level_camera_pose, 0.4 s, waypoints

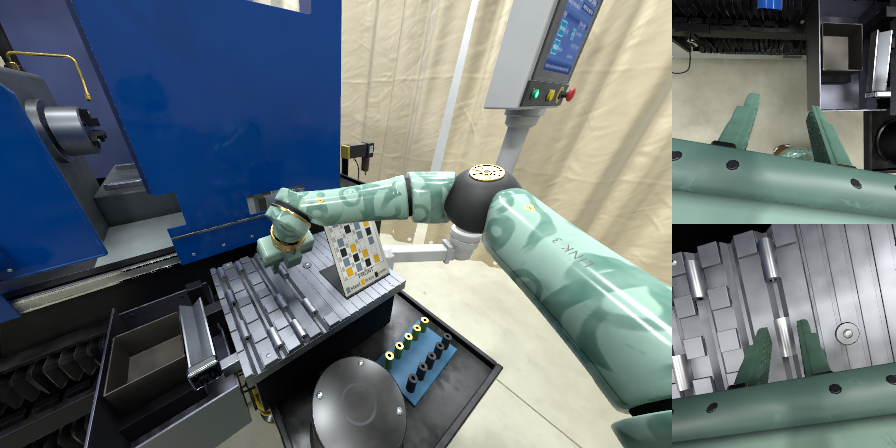R -133 356 437, -27 88 39, 82 0 57, 28. L -413 165 19, -20 87 46, 92 0 39, 50. Base. Head -23 29. Camera 543, 0 48 88, 100 0 0
R467589359473588539582500557028 L397541255480587546592500539050 B500500500 E500500

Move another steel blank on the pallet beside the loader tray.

R467591359473588538581500558028
